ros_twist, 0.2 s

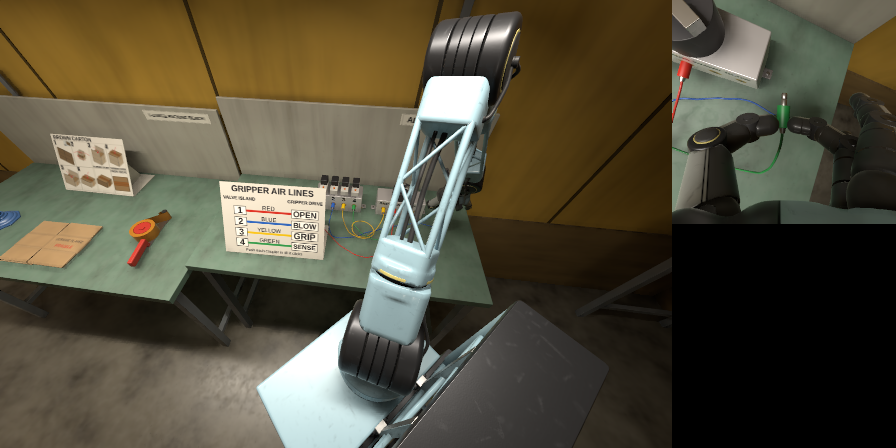R 313 -668 970, 28 -37 -88, -52 -83 18, 9, tips 0 -18 158, 30 94 176, 0 14 160, -30 94 176. Base. Camera 2 155 1709, 52 -41 -75, -62 -78 0

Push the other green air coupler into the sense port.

twist: {linear: {x: -0.016, y: 0.132, z: 0.044}, angular: {x: 0.11, y: -0.14, z: -0.33}}
gripper: {position: 0.000}
thumb: {thumb_x: 0.000, thumb_y: 0.000, thumb_z: 0.000}
index: {index_x: 0.000, index_y: 0.000, index_z: 0.000}
middle: {middle_x: 0.000, middle_y: 0.000, middle_z: 0.000}
ring: {ring_x: 0.000, ring_y: 0.000, ring_z: 0.000}
cmd_vel: {linear: {x: 0.000, y: 0.000}, angular: {z: 0.00}}
